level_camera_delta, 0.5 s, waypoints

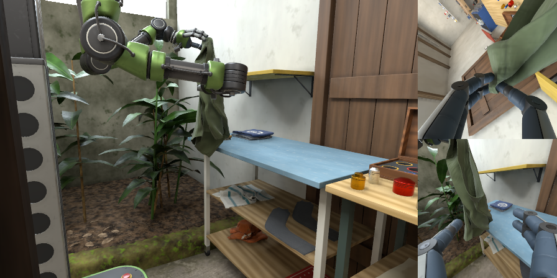R 36 -15 958, 16 11 98, 99 0 -16, 89, tips 0 -54 145, 12 52 147, -12 52 147. L -21 -248 1190, 84 3 -54, 39 64 66, 0, tips 0 20 143, 12 4 145, -12 3 145. Base. Camera 1073, 0 18 98, 100 0 0

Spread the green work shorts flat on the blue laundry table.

R493473531494493501501t500500500i500500500m500500500 L500499500500500500500t500483493i500515491m500516491 B500500500
